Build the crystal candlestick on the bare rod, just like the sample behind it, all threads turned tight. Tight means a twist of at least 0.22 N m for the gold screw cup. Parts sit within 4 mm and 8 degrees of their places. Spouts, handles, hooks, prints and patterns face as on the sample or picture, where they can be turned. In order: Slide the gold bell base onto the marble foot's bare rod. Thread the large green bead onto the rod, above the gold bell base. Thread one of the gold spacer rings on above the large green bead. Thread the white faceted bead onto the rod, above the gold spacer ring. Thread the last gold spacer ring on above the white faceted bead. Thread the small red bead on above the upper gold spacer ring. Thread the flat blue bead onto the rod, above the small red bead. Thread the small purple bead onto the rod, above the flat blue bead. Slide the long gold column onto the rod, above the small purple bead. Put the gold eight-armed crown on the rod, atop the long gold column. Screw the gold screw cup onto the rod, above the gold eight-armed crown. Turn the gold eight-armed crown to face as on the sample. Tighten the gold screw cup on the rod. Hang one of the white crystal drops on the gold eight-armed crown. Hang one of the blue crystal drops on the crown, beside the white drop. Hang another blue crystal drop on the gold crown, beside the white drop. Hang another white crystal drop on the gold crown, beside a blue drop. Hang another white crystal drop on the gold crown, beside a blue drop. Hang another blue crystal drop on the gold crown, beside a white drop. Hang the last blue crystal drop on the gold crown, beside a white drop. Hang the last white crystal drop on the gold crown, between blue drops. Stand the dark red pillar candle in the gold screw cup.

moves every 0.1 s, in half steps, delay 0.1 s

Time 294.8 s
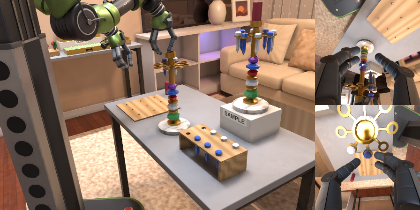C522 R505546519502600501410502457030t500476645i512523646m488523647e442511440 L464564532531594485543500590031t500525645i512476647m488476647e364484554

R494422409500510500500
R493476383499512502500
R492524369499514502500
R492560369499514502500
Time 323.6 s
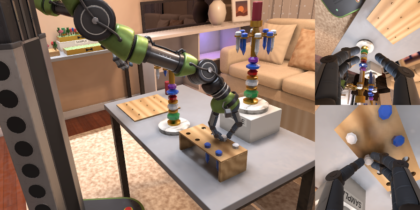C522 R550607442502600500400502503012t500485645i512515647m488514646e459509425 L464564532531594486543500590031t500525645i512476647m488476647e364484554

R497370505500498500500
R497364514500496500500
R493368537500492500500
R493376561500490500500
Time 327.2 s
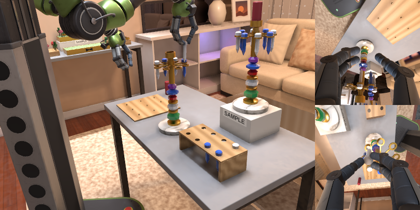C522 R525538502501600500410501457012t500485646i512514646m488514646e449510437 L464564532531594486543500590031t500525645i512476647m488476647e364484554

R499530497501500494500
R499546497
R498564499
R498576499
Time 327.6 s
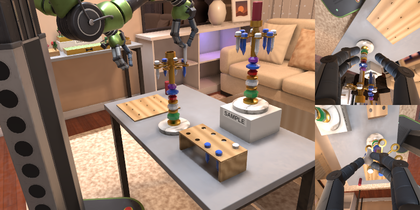C522 R525541502504600501410504457012t500484646i512514646m488514646e447511436 L464564532531594486543500590031t500525645i512476647m488476647e364484554

R499572497t500510496m500493497
R499562497
R499546497
R497536498t500508497i500494498m500494498
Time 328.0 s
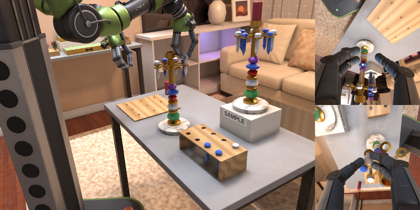C522 R525552502504600501410504457012t500485646i512514646m488514646e446512434 L464564532531594486543500590031t500525645i512476647m488476647e364484554

R498522499t500502499i500498499m500498499
Rt500499500i500501500m500501500
Rt500498500i500502500m500502500
Rt500497500i500503500m500503500
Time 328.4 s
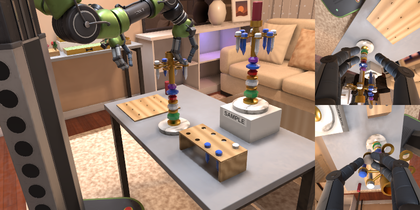C522 R525556502504600501410504457014t500484646i512515647m488515646e445512434 L464564532531594486543500590031t500525645i512476647m488476647e364484554

R499502497t500496500i500504500m500504500
Rt500495500i500506500m500506500
Ri500504500m500504500
hold
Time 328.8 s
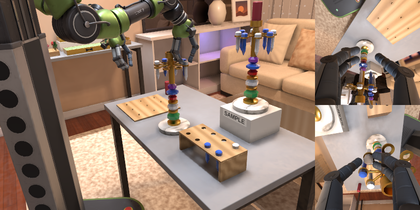C522 R525556502504600501410504457022t500479646i512519647m488519646e445512434 L464564532531594486543500590031t500525645i512476647m488476647e364484554

hold
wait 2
R498474499
R500450493
R504450465502508501500
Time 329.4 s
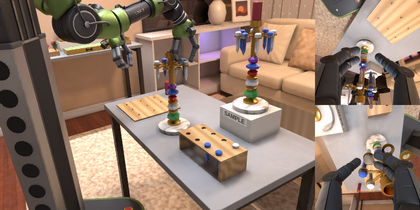C522 R525556501504600501410504457027t500477646i512521647m488521646e445512434 L464564532531594486543500590031t500525645i512476647m488476647e364484554

R509472429502520501500t500498500i500502500m500503501
R512508399502532501500
R515534382500542500500m500502500
R516554375499548502500
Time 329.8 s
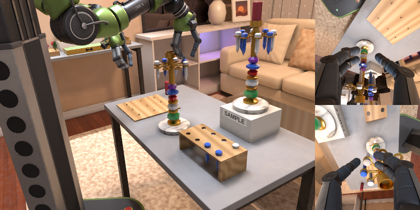C522 R526550494504600502407504464029t500476646i512522647m488523647e444513431 L464564532531594485543500590031t500525645i512476647m488476647e364484554

R519562375499554502500
R517570378499558502500
R516576380500560500500
R516584384500560500500
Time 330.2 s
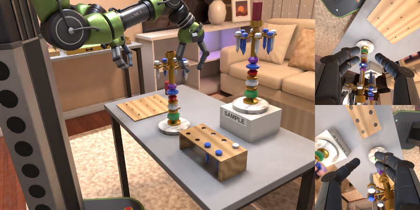C522 R529559474503600501400503491031t500475646i512523647m488523647e439514425 L464564531531594486543500590031t500525645i512476647m488476647e364484554

R515588386500560500500
R516592392499560502500
R514596395499560502500
R514600400499556502500
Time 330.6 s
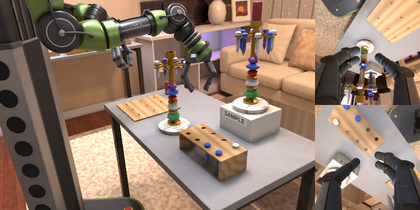C522 R532572457502600500403502524031t500475646i512523647m488523646e436515421 L464564532531594486543500590031t500525645i512476647m488476647e364484554

R513602401498552499500
R511598412498546499500
R510590423498538499500
R508576442500526500500
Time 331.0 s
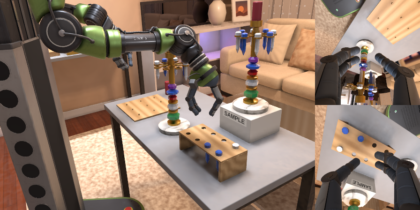C522 R534587441502600500414502551031t500475646i512523647m488523646e439514421 L464564532531594486543500590031t500525645i512476647m488476647e364484554

R505562459
R501540478
hold
hold
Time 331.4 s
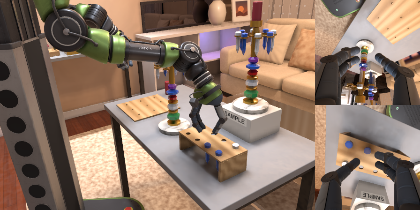C522 R535597434501600500420501560031t500475646i512523647m488523646e442514421 L464564531531594486543500590031t500525645i512476647m488476647e364484554

hold
hold
R499518497
R499536497
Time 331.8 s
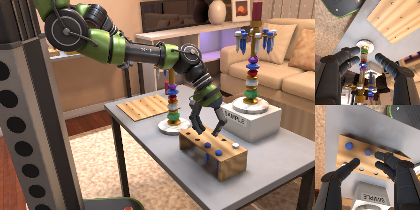C522 R535598433501600499420502560031t500475646i512523647m488523646e442514421 L464564532531594486543500590031t500525645i512476647m488476647e364484554

R501548498
R500552500
R500544500
R498538499
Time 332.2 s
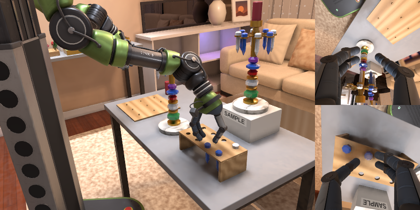C522 R535605433501600499420501560031t500475646i512523647m488523646e445513422 L464564531531594486543500590031t500525645i512476647m488476647e364484554

R498528499
R500522500
hold
hold
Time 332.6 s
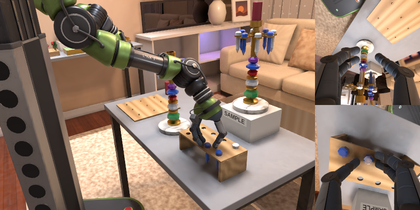C522 R535609433501600499420501560031t500475646i512523647m488523646e448513423 L464564532531594486543500590031t500525645i512476647m488476647e364484554

hold
Rt500505500i500496500m500496500
Rt500506500i500495500m500495500
Rt500506500
Rt500506500i500495500m500495500
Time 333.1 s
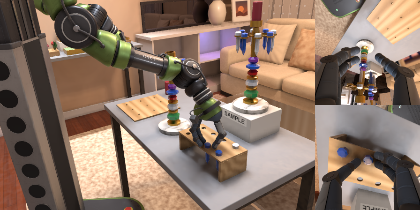C522 R535610433501600499420501560025t500479646i512521647m488521647e448513423 L464564532531594486543500590031t500525645i512476647m488476647e364484554

Rt500506500i500495500m500495500
Rt500506500i500495500m500495500
Ri500495500m500495500
Rt500504498i500498499m500499499
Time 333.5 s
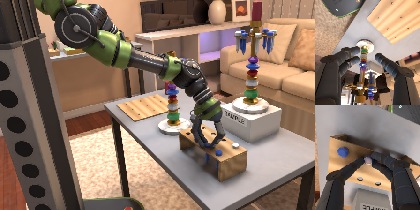C522 R535609433502600499420502560015t500484646i512516647m488516647e448513423 L464564532531594486543500590031t500525645i512476647m488476647e364484554

Rt500508497i500495498m500496498
R498506499t500512495i500493497m500493497
Rt500512495i500492497m500492497
Ri500491497m500491497
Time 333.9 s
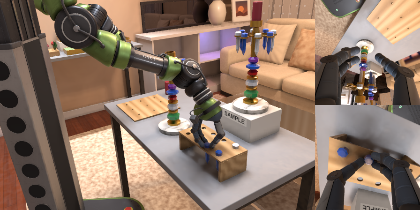C522 R535610433501600499420502560013t500486646i512516647m488515646e448513423 L464564532531594486543500590031t500525645i512476647m488476647e364484554

hold
hold
R498480499
R498454499
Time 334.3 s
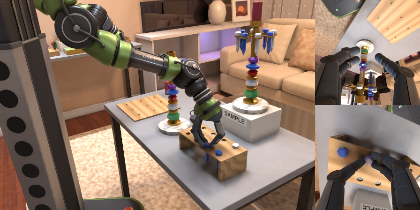C522 R535610433501600499420501560012t500486645i512516647m488515646e448513423 L464564532531594486543500590031t500525645i512476647m488476647e364484554

R500416500
R500386500
R495368504500498500500
R491360511500496500500
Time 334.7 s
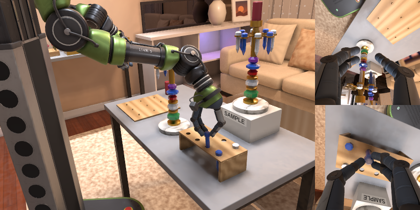C522 R535597433502600499420502560012t500486645i512516647m488515646e443514422 L464564531531594486543500590031t500525645i512476647m488476647e364484554

R481362529499492502500
R473368547499488502500
R463380569499486502500
R454394584500484500500
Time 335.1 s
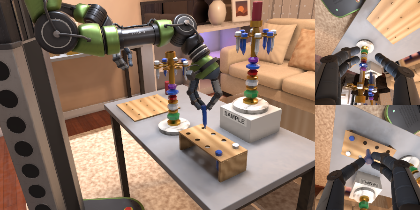C522 R532575438502600499418502557012t500486645i512516647m488515646e436515420 L464564531531594486543500590031t500525645i512476647m488476647e364484554

R447404596500484500500
R444408602502484501500
R444410602502484501500
R444412602501482503500
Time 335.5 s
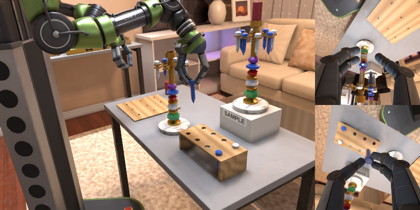C522 R525559453502600499413502550012t500486645i512516647m488515646e433515420 L464564532531594486543500590031t500525645i512476647m488476647e364484554

R446412603501482503500
R445412604499482502500
R445410604502482501500
R442414605502484501500
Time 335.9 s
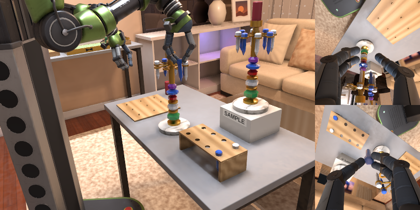C522 R516545469502600499409502541012t500486645i512516647m488515646e435515423 L464564532531594486543500590031t500525645i512476647m488476647e364484554

R437432609502484501500
R431456613500484500500
R428482609500486500500
R432502599500488500500
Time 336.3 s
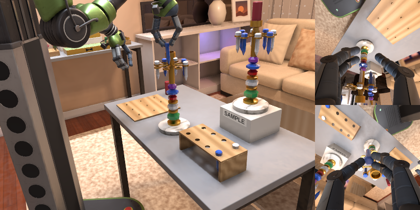C522 R507534486502600499406502533012t500486645i512516647m488515646e439514430 L464564532531594486543500590031t500525645i512476647m488476647e364484554

R444518578
R459526555502494501500
R477522533
Rt500510496i500490496
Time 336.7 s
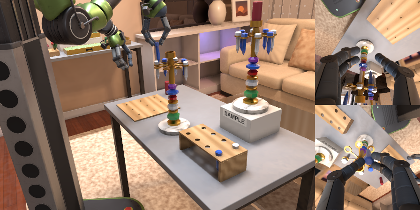C522 R498537499502600499404503529012t500486645i512516647m488515646e439513435 L464564532531594485543500590031t500525645i512476647m488476647e364484554

hold
R498504499
hold
hold
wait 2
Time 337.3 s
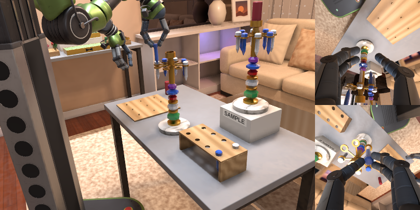C522 R497538500502600500404502528012t500486645i512516646m488515646e438513435 L464564532531594485543500590031t500525645i512476647m488476647e364484554

R500502496
hold
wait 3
R499508497502500501500
R499514497503500502500
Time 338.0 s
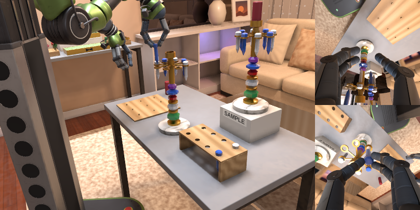C522 R497538500502600500404502528012t500486645i512516646m488515646e438513435 L464564532531594486543500590031t500525645i512476647m488476647e364484554

R499530497
R499546497
R499564497
R499574497
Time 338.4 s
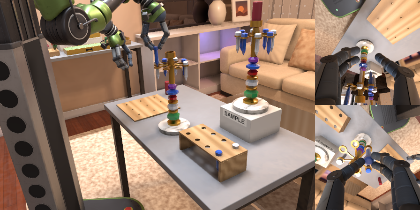C522 R497541500501600501404501528012t500486645i512516646m488515646e438513434 L464564532531594486543500590031t500525645i512476647m488476647e364484554

R499574497
R499564497
R499548497
R498534499t500507498i500492498m500493498
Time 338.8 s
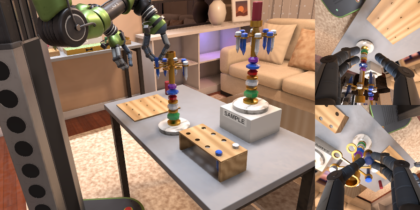C522 R497552500501600501404501528012t500486645i512516646m488515646e436514432 L464564532531594486543500590031t500525645i512476647m488476647e364484554

R498522499t500502499i500497499m500498499
Rt500499500i500501500m500501500
Rt500498500i500502500m500502500
R499504497t500497500i500504500m500504500
